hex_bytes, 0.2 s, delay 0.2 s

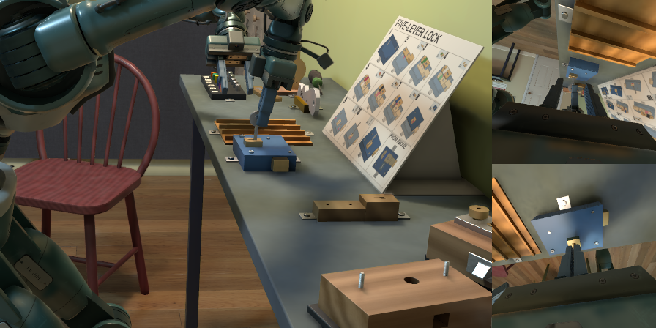R 49 356 1468, -19 98 1, 17 4 -98, 3. L 1 332 1627, 13 62 -77, 99 1 17, 41. Base. Camera 438, 2 29 96, 100 -5 0

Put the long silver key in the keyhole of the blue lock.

8087FB8028027F6800D6E800800800800800800A17800800800
